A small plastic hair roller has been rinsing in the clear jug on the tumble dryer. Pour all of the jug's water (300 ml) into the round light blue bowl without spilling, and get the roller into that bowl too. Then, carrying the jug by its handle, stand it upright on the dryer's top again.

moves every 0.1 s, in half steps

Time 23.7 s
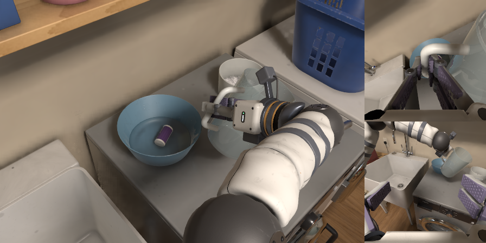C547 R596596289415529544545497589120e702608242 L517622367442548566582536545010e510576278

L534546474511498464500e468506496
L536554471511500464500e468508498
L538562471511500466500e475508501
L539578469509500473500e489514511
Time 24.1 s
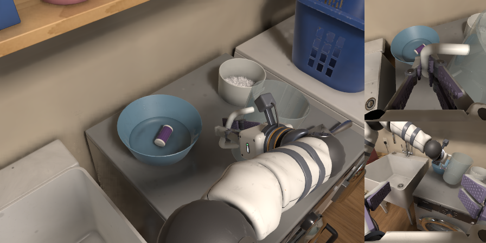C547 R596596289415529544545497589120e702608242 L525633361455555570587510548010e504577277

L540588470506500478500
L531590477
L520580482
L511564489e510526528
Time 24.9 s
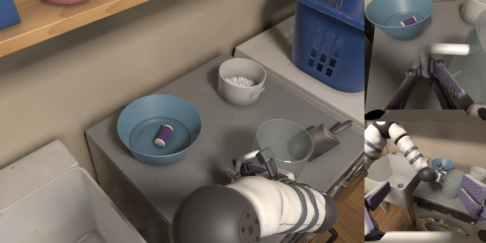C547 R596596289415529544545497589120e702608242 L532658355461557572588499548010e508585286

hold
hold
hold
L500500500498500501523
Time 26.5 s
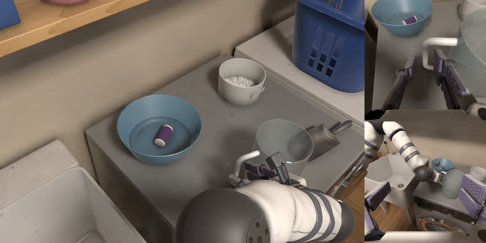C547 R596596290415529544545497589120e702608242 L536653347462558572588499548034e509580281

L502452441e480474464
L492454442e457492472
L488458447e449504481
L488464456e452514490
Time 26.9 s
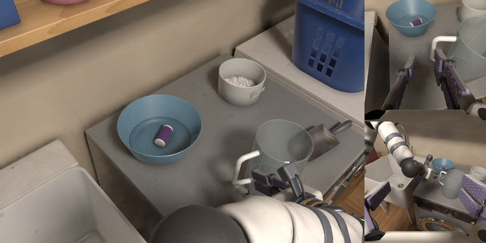C547 R596596290415529544545497589120e702608242 L535643335462558572588499548034e501577275

L492472469e467512494
L495486481e482510501
L498492492
hold
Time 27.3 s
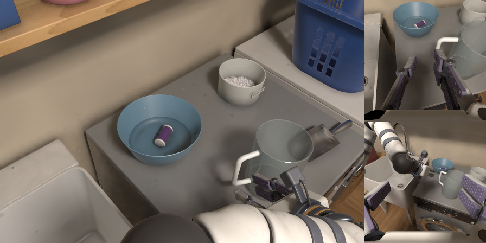C547 R596596289415529544545497589120e702608241 L534639330462558572588499548034e496578274

hold
hold
L500500500
hold
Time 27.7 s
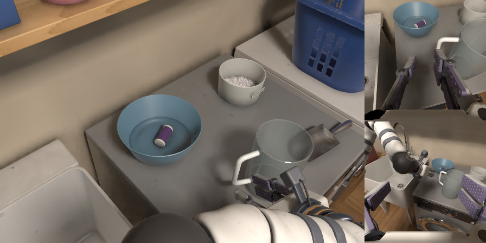C547 R596596290415529544545497589120e702608241 L534639330462558572588499548034e496578274

hold
hold
hold
hold
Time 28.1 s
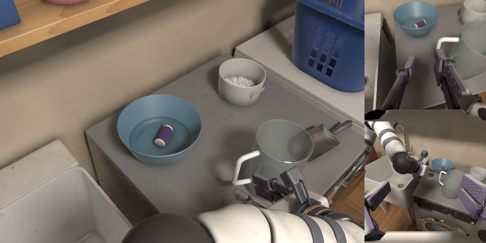C547 R596596290415529544545497589120e702608241 L534639330462558572588499548034e496578274

hold
hold
hold
hold
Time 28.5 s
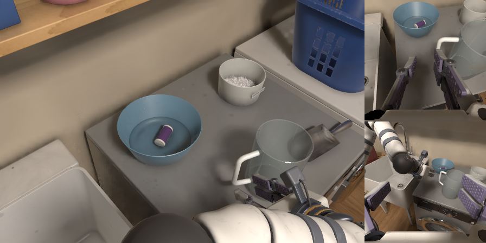C547 R596596290415529544545497589120e702608241 L534639330462558572588499548034e496578274

hold
hold
hold
hold
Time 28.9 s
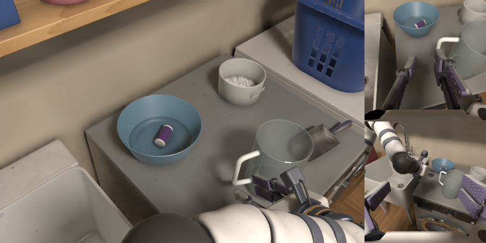C547 R596596290415529544545497589120e702608241 L534639330462558572588499548034e496578274

done
